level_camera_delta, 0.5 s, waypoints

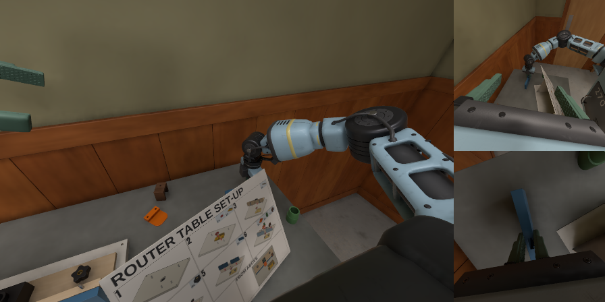R 95 519 484, 0 100 1, 32 1 -95, 17. L -262 67 219, 74 40 53, 49 21 -84, 110. Base. Camera 593, 0 57 82, 100 0 0

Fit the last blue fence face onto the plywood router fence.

R501446500500500500491 L500500500 B500500500
